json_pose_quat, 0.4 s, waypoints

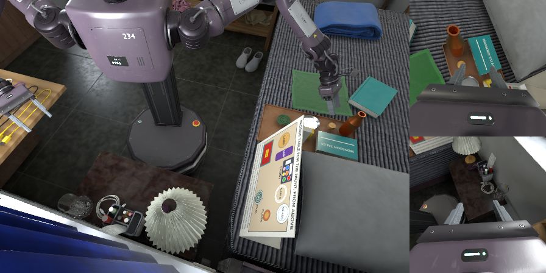R 306 -324 356, 40 58 -71, 82 -57 0, 70. L 109 823 231, 49 41 -77, 77 -61 17, 57. Base. Camera 717 295 973, -51 -3 -86, -4 100 -1
{"right": {"position": [0.306, -0.324, 0.356], "rotation": [0.177, -0.817, -0.431, -0.340], "gripper": 0.070}, "left": {"position": [0.109, 0.823, 0.231], "rotation": [0.072, -0.833, -0.436, -0.333], "gripper": 0.057}, "base": [0.000, 0.000, 0.000]}

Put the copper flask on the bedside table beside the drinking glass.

{"right": {"position": [0.307, -0.324, 0.356]}, "left": {"position": [0.116, 0.939, 0.255], "rotation": [0.230, -0.741, -0.542, -0.324]}}
